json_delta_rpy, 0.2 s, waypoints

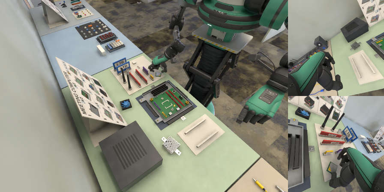R 305 -192 21, 2 1 -100, 62 -79 1, 29, tips 16 17 107, 16 77 108, 6 44 74, -9 41 66, -21 39 60. L 414 329 214, 1 0 -100, -100 2 -1, 24, tips 17 -20 107, 16 -74 108, 6 -44 74, -10 -40 66, -21 -39 59. Base. Camera 846 295 703, -39 -47 -79, -72 69 -5

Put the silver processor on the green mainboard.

{"right": {"position": {"x": -0.6, "y": -1.4, "z": -6.3}, "rotation": {"roll": -0.7, "pitch": 0.2, "yaw": 0.0}, "thumb": {"thumb_x": -0.1, "thumb_y": -0.1, "thumb_z": -0.2}, "index": {"index_x": -0.2, "index_y": 0.3, "index_z": 0.1}, "middle": {"middle_x": -0.3, "middle_y": 0.0, "middle_z": 0.0}, "ring": {"ring_x": 0.0, "ring_y": 0.0, "ring_z": 0.1}, "little": {"little_x": -0.2, "little_y": -0.5, "little_z": -0.7}}, "left": {"position": {"x": -0.1, "y": 0.0, "z": 0.1}, "grip": 0.26, "thumb": {"thumb_x": 0.3, "thumb_y": 0.2, "thumb_z": 0.0}, "index": {"index_x": 0.0, "index_y": 0.1, "index_z": 0.0}, "middle": {"middle_x": 0.0, "middle_y": -0.1, "middle_z": 0.0}, "ring": {"ring_x": 0.0, "ring_y": 0.0, "ring_z": 0.1}, "little": {"little_x": 0.2, "little_y": 0.0, "little_z": 0.1}}, "base": {"forward": 0.0, "left": 0.1, "turn_left": 0.0}}
